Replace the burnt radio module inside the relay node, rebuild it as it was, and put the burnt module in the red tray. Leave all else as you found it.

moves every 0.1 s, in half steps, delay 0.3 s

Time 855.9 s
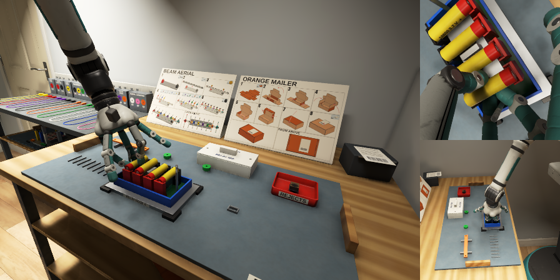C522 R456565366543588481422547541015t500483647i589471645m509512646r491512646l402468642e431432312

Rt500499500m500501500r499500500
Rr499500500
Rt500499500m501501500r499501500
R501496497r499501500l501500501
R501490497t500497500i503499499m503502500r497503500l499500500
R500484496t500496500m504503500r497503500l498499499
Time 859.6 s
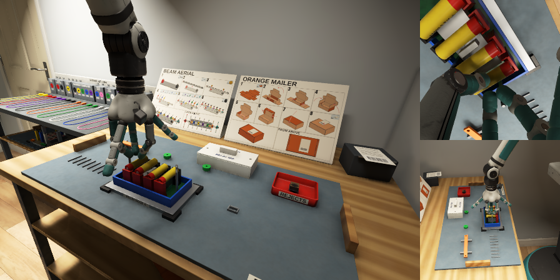C522 R458558365500600500410500544010t500487647i611464631m509512647r493509647l389464631e445418299

Rt500505500m495494501
Rm495494501
R501506497t500505497i499500500m495496496r506494496l500500499
R501516497t500505497i498500502r506495497l501500501
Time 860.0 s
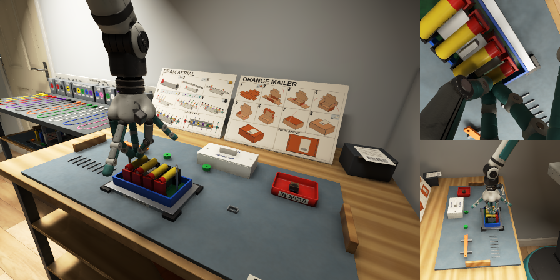C522 R458558365500600500410500544001t500493647i612464630m507508648r494505650l389464631e445418299

R501522497
R500524496i499500500m495497497r506495497l501500500
R500524496i499501501m495496497l501500501
R502528495l502501501
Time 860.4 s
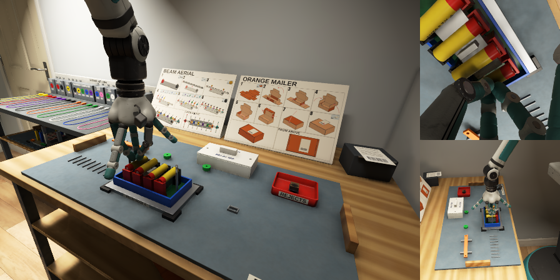C522 R458560365500600500410500544000t500494647i608465633m507506648r494505651l392465633e445419300

R502528495t500505497r504497498l504501503
R504526494m495498497r504498498l502501501
R504514494t500505496i501499499r503499498
R504500494t500505497
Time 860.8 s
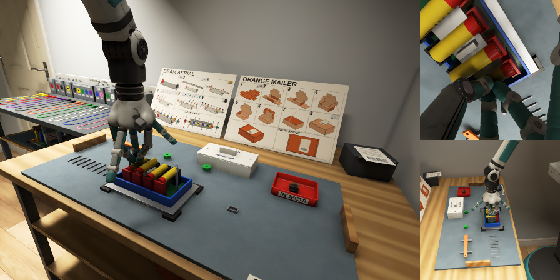C522 R457561366500600502410499544000t500492648i606466636m508505648r496502649l393465635e445420301

R510488492t500504497r503499499
R517478487i501500499
R531480480
R540492476m496498498r504499498
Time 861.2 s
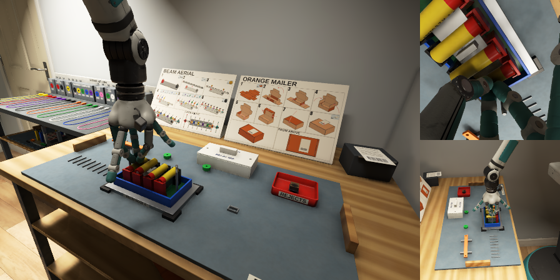C522 R458561365500600501410500544000t500492647i605465636m508504647r496503649l398467638e445420301

R530504484r504499498
R513512495t500503498
R501518497r504500499
R499524498
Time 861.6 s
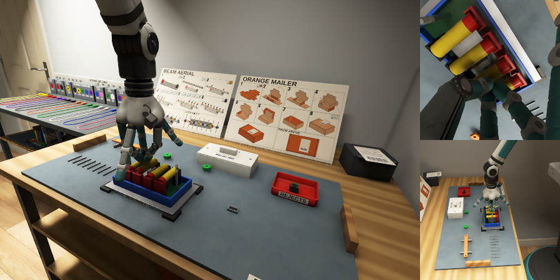C522 R464559362500600500410500544000t500492647i603466637m508505647r496503650l398467638e448418298

R499526496
R500526496
Rt500504497r502503499
Rt500504497m495499498
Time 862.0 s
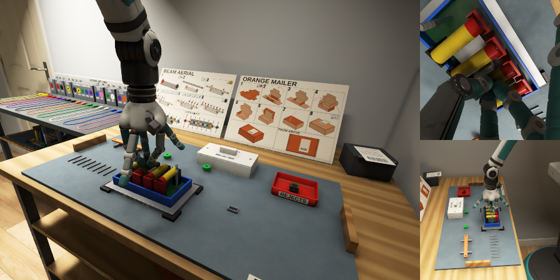C522 R465561362500600501410500544000t500491647i603466637m509504647r497502649l398467638e449419300

R502514493t500503497m496499498r501504499
R503500490
R502488493
R500478496
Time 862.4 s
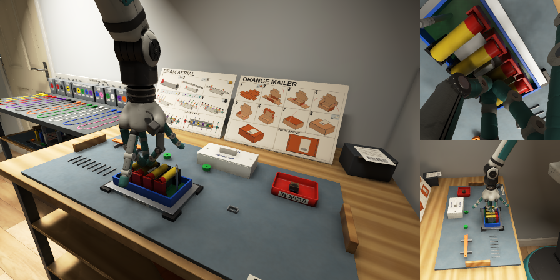C522 R464561362500600502410499544000t500491646i603466637m509503647r497502648l398467638e449420300

R500472496
R500474496
R501480497t500495502i510497492m497501502r501502501l489496491
R500488500t500497501m496499503
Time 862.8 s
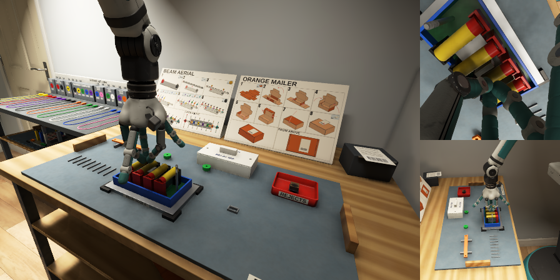C522 R465559362500600500410500544000t500492645i603466637m508503646r496506649l398467638e448418298

Rt500499501r502502500
R501496497
Rt500502500
Rt500502500
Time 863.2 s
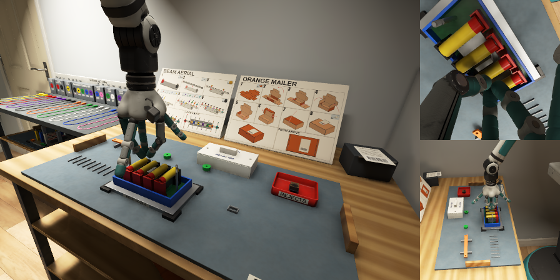C522 R465555362500600500410500544004t500489646i610465632m508504650r495508650l391464633e448416296

Rt500499500i502499498m499501499r501502499
R501494497t500495500m504508497r497508497l498499498
R501486497t500492500m505510497r495510497
R500476500t500490500m508514499r493511498
R497472503500504500500t500491500m506511500r493509500l499500499
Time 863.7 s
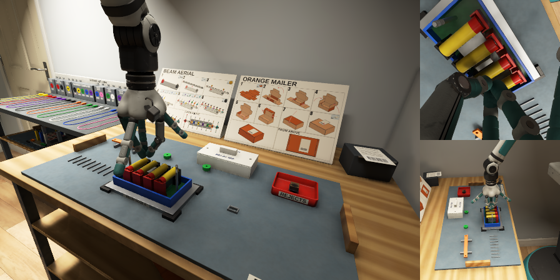C522 R465555362500600500410500544003t500490646i611464631m507503650r495509650l389464631e448416296

R489478517500516500500r496505500
R479486536500530500500r498501500
R466500562500548500500r499499500
R455514584500566500500m500501500
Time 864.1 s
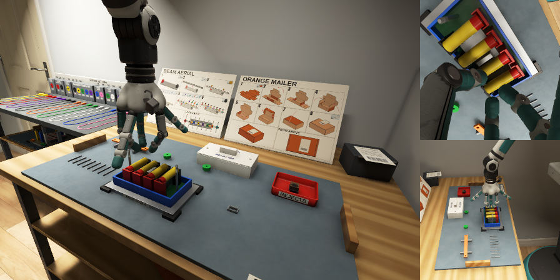C522 R464551362500600500411500545026t500480646i613463629m513515647r489520647l388463629e447414294

R445526598500578500500r500498500
R440532606503584501500m499500500
R438536607503588501500
R440536606503588501500r500499500
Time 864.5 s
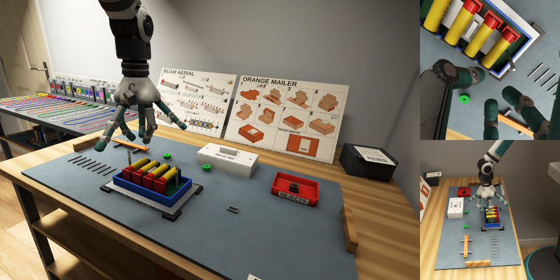C522 R457551375500600500432501573031t500477646i613463629m514518647r487521647l389464631e444420301

R443536603502582499500
R446534595502576499500r500499500
R455532579503566501500
R467526560503552501500
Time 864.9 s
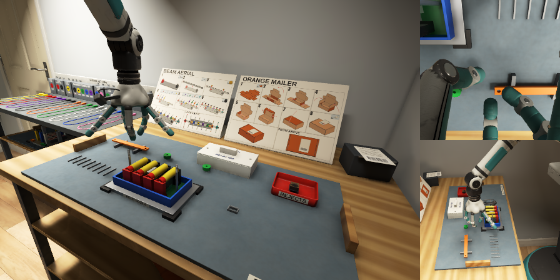C522 R444559399500600499491501600030t500477646i613463629m514518647r487520647l389464631e438437316

R481520535503532501500
R493516515503514501500
R500510504
R502506499
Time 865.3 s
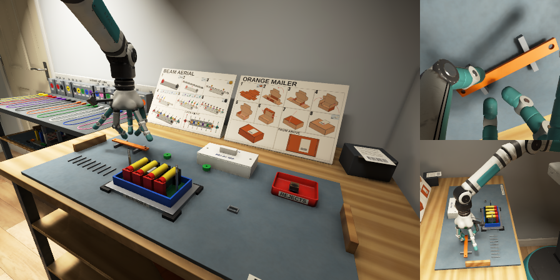C522 R433566417500600499539501592030t500477646i613463629m514518647r487519647l389464631e433459325

R502502499
R501500497
hold
hold
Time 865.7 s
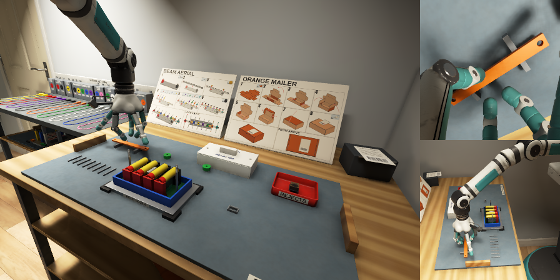C522 R432569420500600500545500589030t500477646i613463629m514518647r487519647l389464631e433463327

R499508498500498500500
R497518499500496500500
R499524498
R501522497
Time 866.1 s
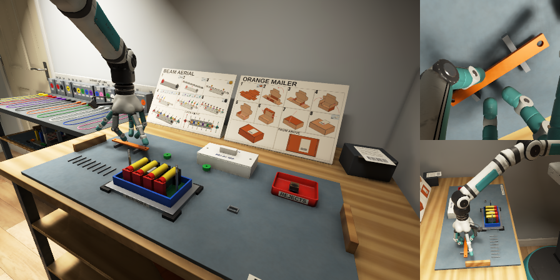C522 R432569420500600500545500589030t500477646i613463629m514518647r487519647l389464631e433463327

R503518497
R501512497
R501504497
hold
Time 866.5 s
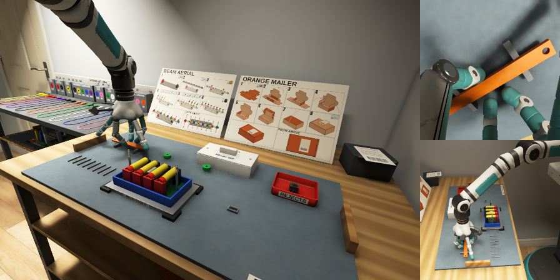C522 R432575420500600500543500590030t500477646i613463629m514518647r487519647l389464631e432467328

hold
Rt500504501m498498500r502497500
hold
Rt500504500m498498500
Rt500504500m498498500r502497500
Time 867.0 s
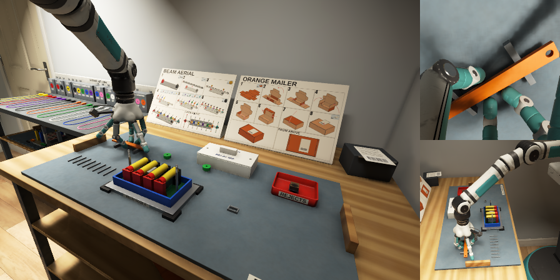C522 R432576420500600500543500590030t500477646i613463629m514518647r487519647l389464631e432469328

Rt500504500m498498500
Rt500504500m498498500r502497500
Rt500505500m499497500
Rt500505499
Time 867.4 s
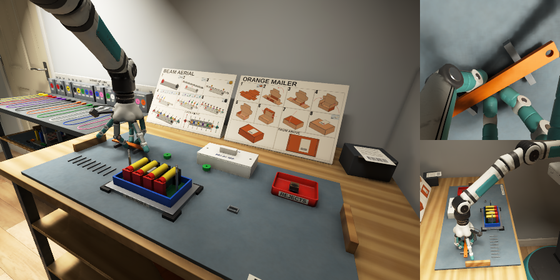C522 R432576420500600500543500590022t500482647i613463629m511516647r489516647l389464631e432469328

Rt500505499m499497500r501497500
Rt500505499
Rm500496500
Rt500505499
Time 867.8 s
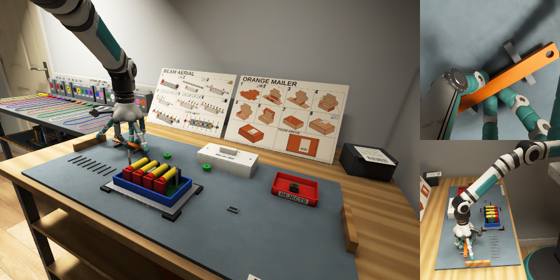C522 R432576420500600500543500590019t500484648i613463629m511515648r490515648l389464631e432469328

hold
R501494497
R501488497
R503480497
R504470494
R509468484
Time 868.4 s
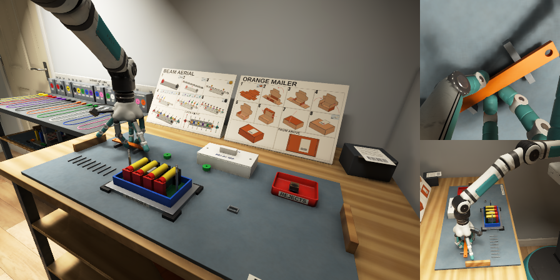C522 R432575420500600500543500590019t500485650i613463629m511515649r490515649l389464631e432469328

R516472470
R530470450
R542466431
R553460414
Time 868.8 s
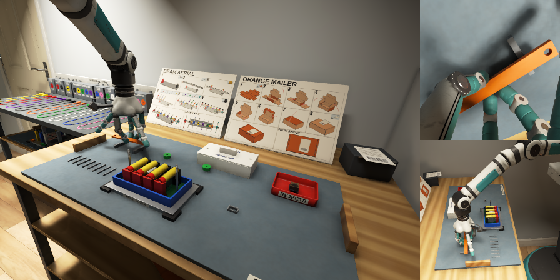C522 R433570418500600500543500590019t500485650i613463629m511515649r490515649l389464631e433463327

R557460403
R560460400
R560460400
R560462400
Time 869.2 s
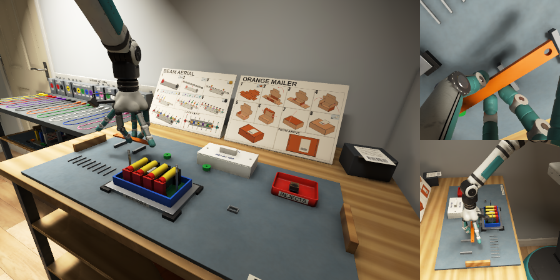C522 R442563402500600501543499590019t500485650i613463629m511515649r490515649l389464631e437444320

R560464400
R559470403497502499500
R553476409
R543488426
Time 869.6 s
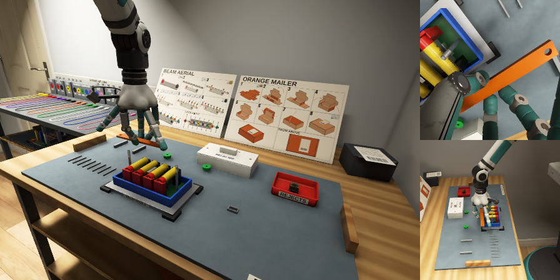C522 R455555381500600501543499590019t500485650i613463629m511515649r490515649l389464631e443426307

R533498445
R522504468
R511506485
R503508492
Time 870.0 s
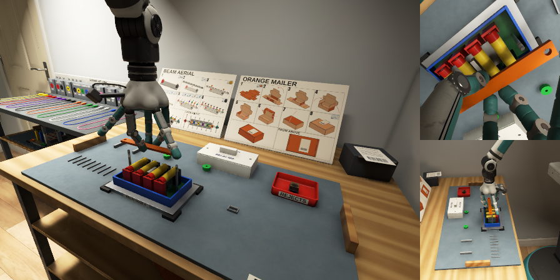C522 R466551363500600500544500590019t500485650i613463629m511515649r490515649l389464631e447415295

R500506496
hold
hold
R502502499501502502500
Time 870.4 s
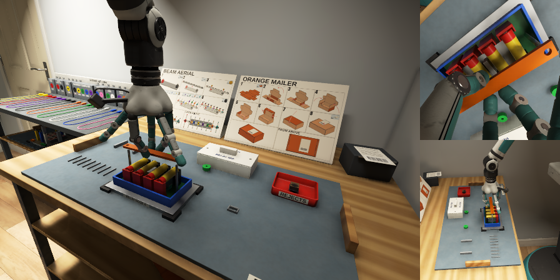C522 R468553360500600500544500590019t500485650i613463629m511515649r490515649l389464631e449415294

R502504499501504504500
R501504497
R503504497
R501504497
R501502497
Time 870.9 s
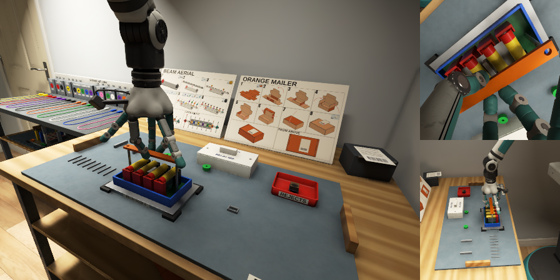C522 R468553360499600500546500589019t500485650i613463629m511515649r490515649l389464631e449415294

R501502497
hold
hold
R502500499
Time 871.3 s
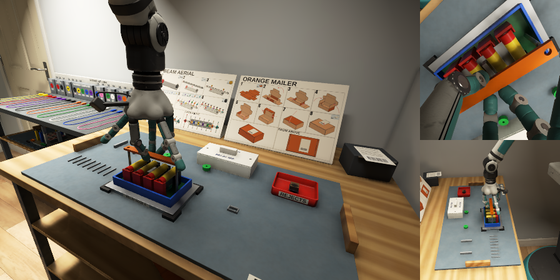C522 R468554360499600500546500589019t500485650i613463629m511515649r490515649l389464631e449416295

hold
R500500496
hold
hold
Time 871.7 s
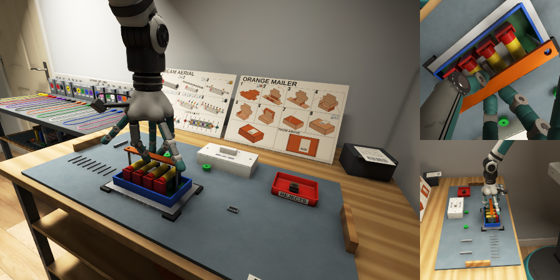C522 R468555360499600500546500589019t500485650i613463629m511515649r490515649l389464631e450416295

R499498498
R500500500
hold
R501500497
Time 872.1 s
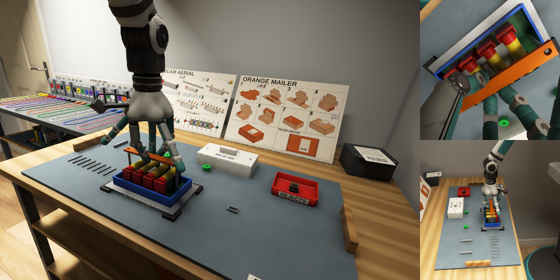C522 R468555360499600500546500589019t500485650i613463629m511515649r490515649l389464631e450416295

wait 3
R501500497
R501504497
R501512497
R501516497
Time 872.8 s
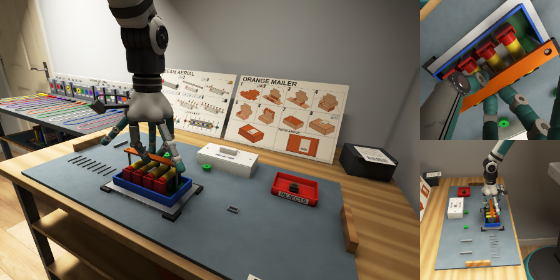C522 R468556360499600500546500589019t500485650i613463629m511515649r490515649l389464631e450416295

R501516497
R501516497
R501512497
R501506497
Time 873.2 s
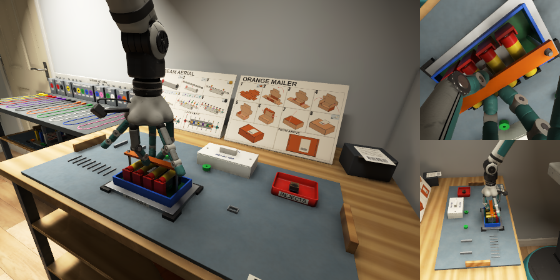C522 R468558360499600500546500589019t500485650i613463629m511515649r490515649l389464631e450417297

R501502497
hold
hold
Rt500504498m500498499r500498499l499500499
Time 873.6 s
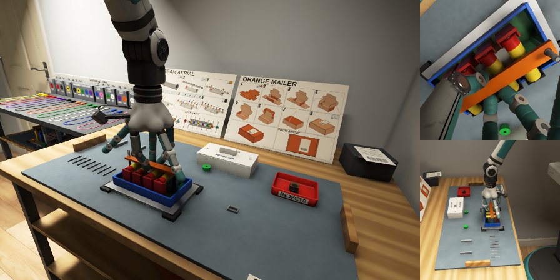C522 R468561360499600500546500589019t500485650i613463629m511515649r490515649l389464631e451419298

R501498497t500499500m499500500r499500500l499500500
Rm500501500
Rt500499500m501501500r499501500
Rl500500501
R501496497t500499500m502501500r499502500l502500502
